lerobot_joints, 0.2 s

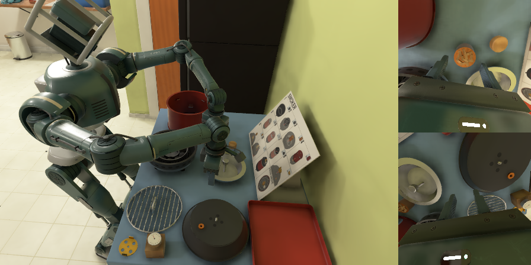R joints 98 24 -97 63 -82 90 -141, 585 -161 150, 0 0 -100, 0 -100 0, 40. L joints 104 24 -118 79 -73 72 -61, 535 137 82, 0 0 -100, 94 -34 0, 74. Torso joints 344. Base. Camera 660 -734 803, -17 76 -62, 97 24 2
{"right_j1.pos": 97.7, "right_j2.pos": 23.7, "right_j3.pos": -96.9, "right_j4.pos": 63.3, "right_j5.pos": -82.1, "right_j6.pos": 89.8, "right_j7.pos": -140.8, "right_grip.pos": 37, "left_j1.pos": 103.8, "left_j2.pos": 24.3, "left_j3.pos": -117.5, "left_j4.pos": 79.4, "left_j5.pos": -72.9, "left_j6.pos": 71.8, "left_j7.pos": -60.6, "left_grip.pos": 67, "t1.pos": 343.8, "forward.pos": 0.0, "left.pos": 0.0, "turn_left.pos": 0.0}

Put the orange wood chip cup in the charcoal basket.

{"right_j1.pos": 97.7, "right_j2.pos": 23.7, "right_j3.pos": -96.9, "right_j4.pos": 63.3, "right_j5.pos": -82.1, "right_j6.pos": 89.8, "right_j7.pos": -140.8, "right_grip.pos": 37, "left_j1.pos": 101.6, "left_j2.pos": 24.0, "left_j3.pos": -118.2, "left_j4.pos": 79.2, "left_j5.pos": -74.3, "left_j6.pos": 69.8, "left_j7.pos": -60.0, "left_grip.pos": 67, "t1.pos": 343.7, "forward.pos": -0.2, "left.pos": -0.2, "turn_left.pos": 0.0}
